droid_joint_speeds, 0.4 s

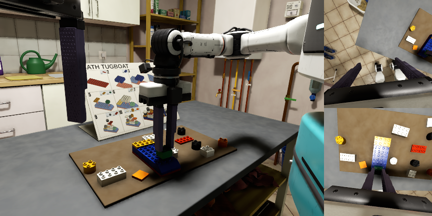R joints 82 58 -87 121 -95 89 -81, 386 -238 79, 0 0 -100, -60 -80 0, 25. L joints 113 29 -95 100 -70 92 -110, 429 99 234, 0 0 -100, 0 -100 0, 128. Torso joints 342. Base. Camera 236 251 318, 30 -92 -26, -95 -32 3

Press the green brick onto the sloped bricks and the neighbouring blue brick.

[-0.02, 0.01, -0.01, 0.02, -0.02, -0.02, -0.01, 1.00, 0.00, 0.00, 0.00, 0.00, 0.00, 0.00, 0.00, 0.00, 0.000, 0.000, 0.000, 0.000]
